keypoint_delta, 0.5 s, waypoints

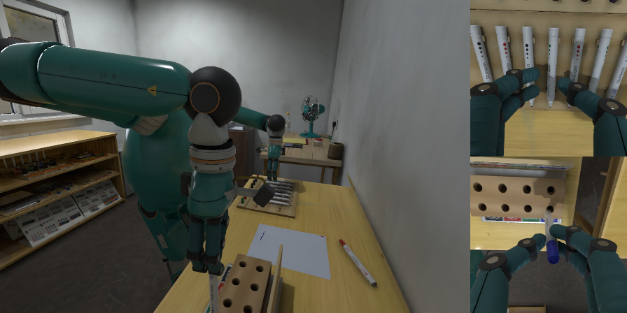R -30 239 263, -1 100 -2, -24 -2 -97, 3, tips 0 -11 146, 12 9 147, -12 10 148. L 173 346 863, 1 100 -2, 35 1 94, 20, tips 0 19 146, 12 -18 147, -12 -18 146. Base. Camera 428, 0 28 96, 100 -1 0

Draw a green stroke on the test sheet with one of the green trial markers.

R501501499498501497500501505t500505498i500497499m500494498 L504504502495499506497501505i500501500m500501500 B500500500
